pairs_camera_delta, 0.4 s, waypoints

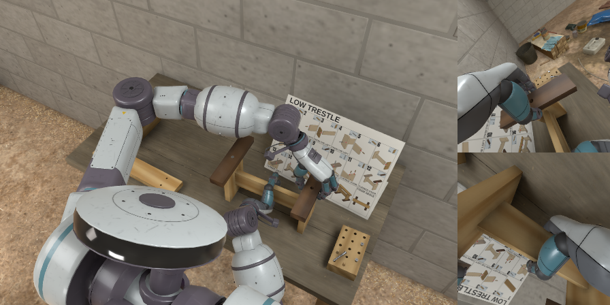R 162 96 1374, 43 -80 42, 11 51 85, 24, tips 21 29 149, 29 81 151, 7 67 151. L 257 114 1223, 5 64 77, -87 -35 35, 41, tips 22 -27 153, 30 -88 155, 6 -88 154. Base. Camera 1222, -4 -64 -77

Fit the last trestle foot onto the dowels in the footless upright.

R: position x=+0 y=+0 z=+1 rotation rx=-0.7 ry=+0.4 rz=-0.1 grip=-15 thumb thumb_x=+3 thumb_y=+43 thumb_z=-15 index index_x=+0 index_y=-16 index_z=-4 middle middle_x=+0 middle_y=-9 middle_z=-3 | L: position x=+1 y=+14 z=+18 rotation rx=-0.1 ry=-0.4 rz=+0.1 grip=-15 thumb thumb_x=+6 thumb_y=-51 thumb_z=-21 index index_x=-1 index_y=+36 index_z=-13 middle middle_x=+1 middle_y=+19 middle_z=-7 | base forward=+0 left=+0 turn_left=+0.0
